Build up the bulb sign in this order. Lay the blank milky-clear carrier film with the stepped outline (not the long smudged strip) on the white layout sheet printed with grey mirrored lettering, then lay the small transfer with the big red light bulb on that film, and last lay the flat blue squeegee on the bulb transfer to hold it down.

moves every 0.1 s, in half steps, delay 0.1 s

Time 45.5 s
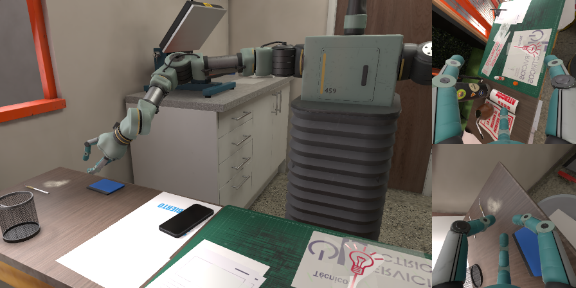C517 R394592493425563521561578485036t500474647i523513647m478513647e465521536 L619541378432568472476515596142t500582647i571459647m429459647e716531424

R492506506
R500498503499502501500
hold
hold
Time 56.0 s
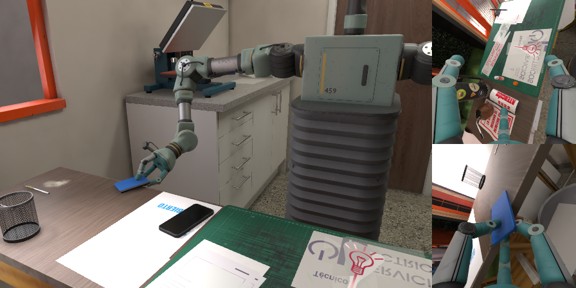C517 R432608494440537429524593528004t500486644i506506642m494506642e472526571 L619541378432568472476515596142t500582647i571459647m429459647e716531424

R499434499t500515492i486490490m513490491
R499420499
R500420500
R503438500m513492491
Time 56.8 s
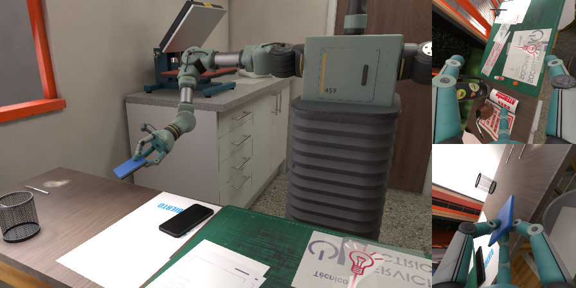C517 R432591493440538430525593529002t500486645i505504641m494504641e477518583 L619541378432568472476515596142t500582647i571459647m429459647e716531424

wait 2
R505496483500496500500
R510496460500492500500
R520494428500488500500
R530494411500486500500
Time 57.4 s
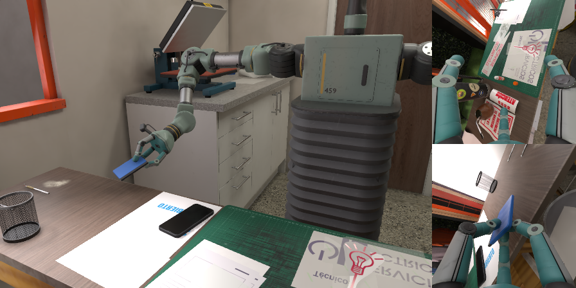C517 R433591491441538428524593529002t500486645i505504641m494504641e476519582 L619540378432568472476515596142t500582647i571459647m429459647e716531424

R545492395500484500500
R553490389500484500500
R562490388499484501500
R568492391499484501500
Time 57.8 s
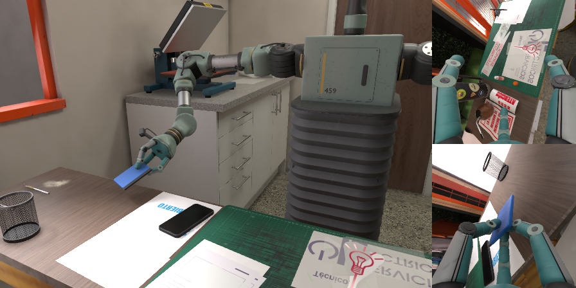C517 R439590473448538423521593531002t500486645i505504641m494504641e472522572 L619541378432568472476515596142t500582647i571459647m429459647e716531424

R575494395500484500500
R581492398500484500500
R585492402500484500500
R589494406500482500500
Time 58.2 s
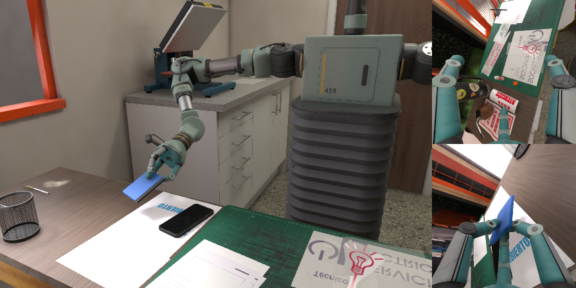C517 R452590454456538419518593533002t500486645i505504641m494504641e468527558 L619541378432568472476515596142t500582647i571459647m429459647e716531424

R593494411500482500500e493520410
R595496414500484500500e496520407
R598496417499484499500e500520405
R601496419499484499500e506524405
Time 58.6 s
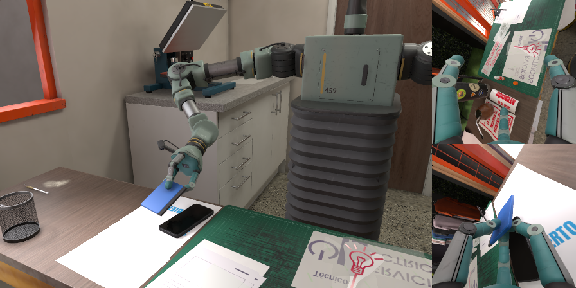C517 R468589437464538414514593535002t500486645i505504641m494504641e466530543 L619541378432568472476515596142t500582647i571459647m429459647e716530424

R604496425500482500500e509520408
R606496429500482500500e516520403
R609496432500484500500
R610496433499484501500
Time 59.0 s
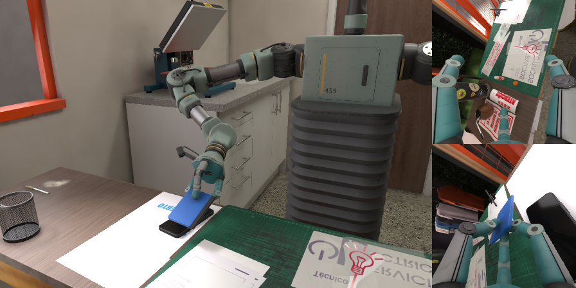C517 R486589423474538411511593536002t500486645i505504641m494504641e468534527 L619541378432568472476515596142t500582647i571459647m429459647e716531424

R612498437500484500500
R614500441500484500500
R615500446500484500500e539520408
R618500448500482500500e543518409
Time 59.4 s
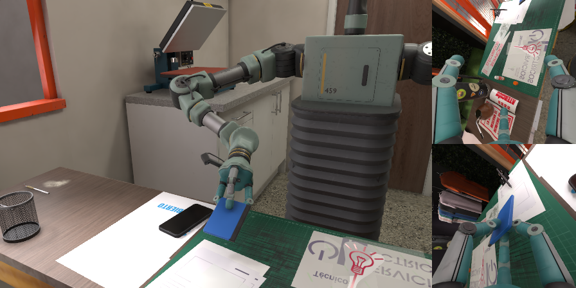C517 R506589411482538409507593537002t500486645i505504641m494504641e472538511 L620541378432568472476515596142t500582647i571459647m429459647e716530424

R618498451500482500500e547516410
R620500455499482499500e552518414
R621502460499484499500e557522417
R623502464500484500500
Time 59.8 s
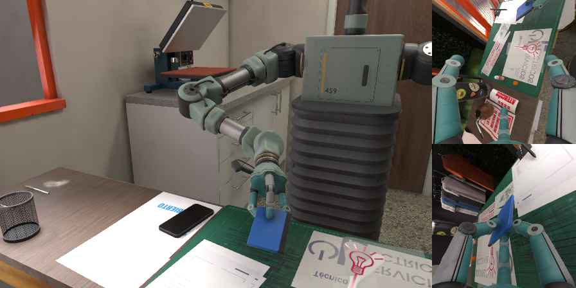C517 R528589401492538408503593538002t500486645i505504641m494504641e480542495 L620541378432568472476515596142t500582647i571459647m429459647e716530424

R625504468500484500500
R623504472500484500500
R618508478500484500500
R610510487500484500500
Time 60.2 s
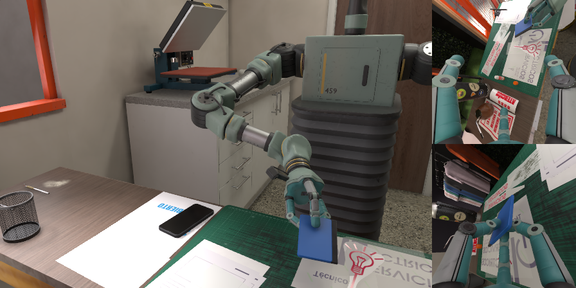C517 R550591394501538407499593538002t500486645i505504641m494504641e491546482 L620541378432568472476515596142t500582647i571459647m429459647e716530424

R590516493500486500500
R568522497500488500500
R537530498506492500500e529504478
R516536501516496501500
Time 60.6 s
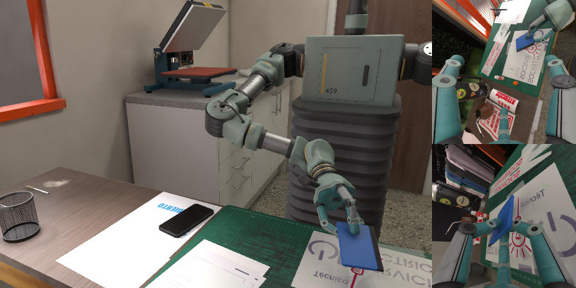C517 R567594392509538408496593538002t500486645i505504641m494504641e501551474 L620541378432568473476515596142t500582647i571459647m429459647e716530424

R502532504527498503500
R499528507537500504500
R499518507536500506500
R499514507530500503500
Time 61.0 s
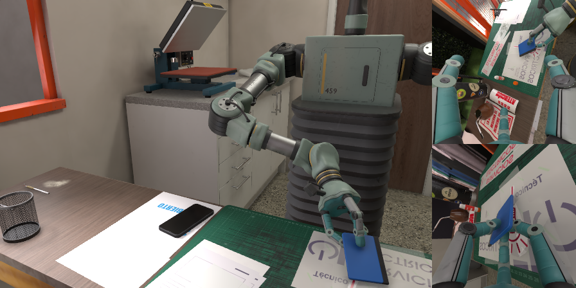C517 R570600392510550414494587550002t500486645i505504642m494504641e503547470 L620541378432568473476515596142t500582647i571459647m429459647e716531424

R500508506517500502500t500516492i486490490
hold
Rt500515492i486488489
hold
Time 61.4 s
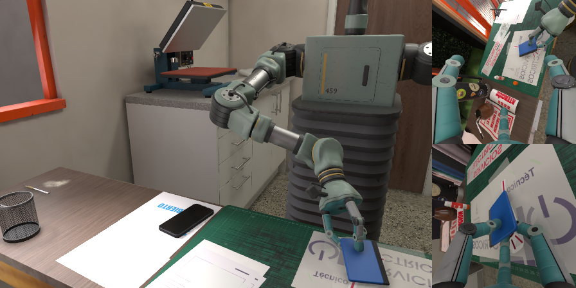C517 R570603393509561421493579560004t500487644i505506643m494506642e505542467 L620541378432568473476515596142t500582647i571459647m429459647e716531424

hold
R499498504507500501500t500508497i492494495m507495496
R497496506511500502500t500500501i499500500m501500500
R499494507514500502500t500499500i501501500m499500500
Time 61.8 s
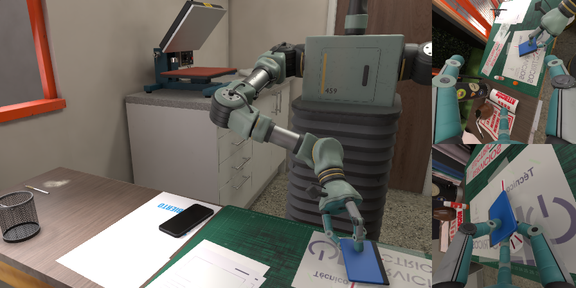C517 R570603393509562422493578562005t500486645i505507643m494506643e505541467 L620541378432568473476515596142t500582647i571459647m429459647e716531424

R499494507514500502500t500501499i500499499m500499499
R499492507514500502500t500500499i500499499m500499499
R499492507514500502500t500501499i499499499m501499499
R498492509516500501500t500492500i510504501m491504501
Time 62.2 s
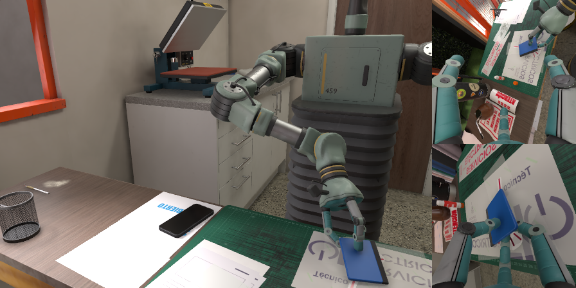C517 R569602394508569428492573568009t500484645i507508644m492508643e505536465 L620541378432568473476515596142t500582647i571459647m429459647e716531424

R499494510516500501500t500494500i510503501m491503501
R498492509514500502500t500486501i517506502m484507502
R500494508513500501500t500495501i509503502m491503502
R500492508513500501500t500493501i510504502m490505502
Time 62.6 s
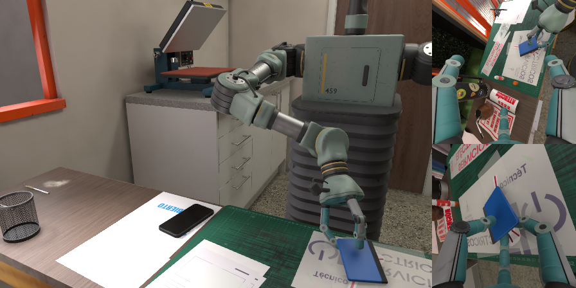C517 R569602396508575434491566574033t500473646i520512645m480512645e506531463 L620541378432568473476515596142t500582647i571459647m429459647e716530424

R499494510513500501500t500496501i506503501
R499492510514500502500t500494501i507503501m493504501
R498492509514500502500t500496500i504502500m496502500
R499492510514500502500t500495500i505503500m495503500
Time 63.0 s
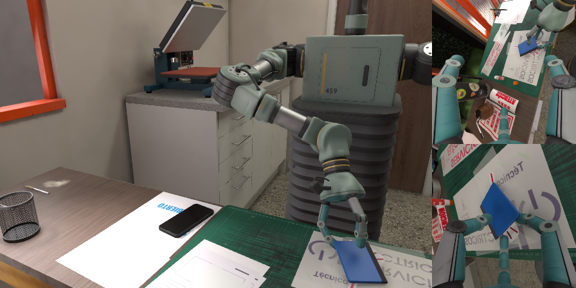C517 R569601397507580441491560580049t500467647i528516647m472516647e507526462 L620541378432568473476515596142t500582647i571459647m429459647e716530424

R498494509513500501500t500497500i503502500m497501500
R499494510513500501500t500494500i505503500m495503500
R499490510513500501500t500496500m496502500
R498476517507502501500
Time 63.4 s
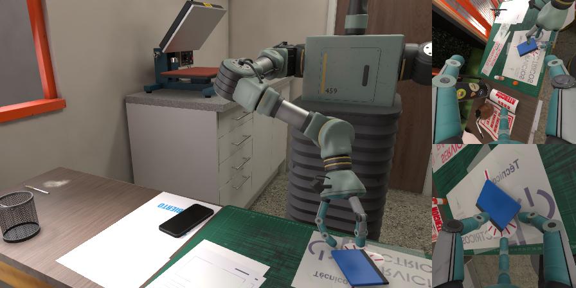C517 R569601398506585448490553584060t500462647i533519647m468519647e509522460 L620541378432568473476515596142t500582647i571459647m429459647e716530424

R495458526499506501500
R489428530493510502500
R483406530490512499500
R468386523490514499500
